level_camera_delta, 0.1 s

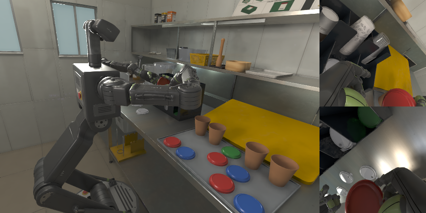R 42 254 1064, -70 6 71, 12 99 3, 65, tips 15 -8 124, 15 100 125, 6 44 66, -10 41 58, -22 41 53. L 1 244 1151, 52 17 -84, -80 -26 -54, 71, tips 15 12 123, 15 -105 124, 6 -43 74, -10 -41 66, -22 -39 60. Base. Camera 512, 2 36 93, 100 -6 0

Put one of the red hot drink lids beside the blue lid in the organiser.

R489497528502501501485t500508502i500495501m500500500r500500500l500500500 L500500501500500500499t500500500i500500500m500500500l500500500 B500500500
